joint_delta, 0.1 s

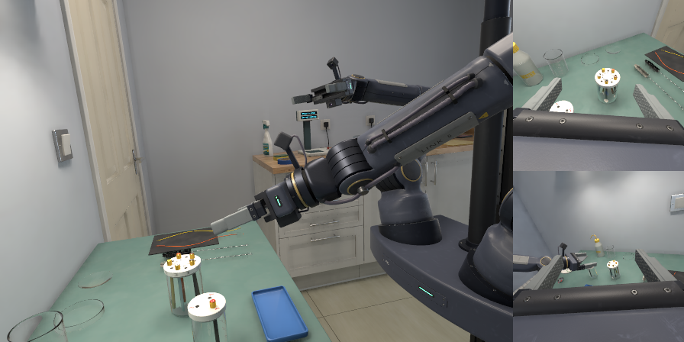R joints -8 -48 -9 126 41 37 124, 311 -221 427, 86 50 -7, 48 -86 -17, 110. L joints 5 25 24 112 20 -15 123, 587 60 207, 82 -41 -40, -49 -86 -13, 110. Torso joints 480. Camera 641 574 391, -19 -96 -19, -97 21 -8

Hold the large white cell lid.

R500500501499500500501500 L541528573515466415541500
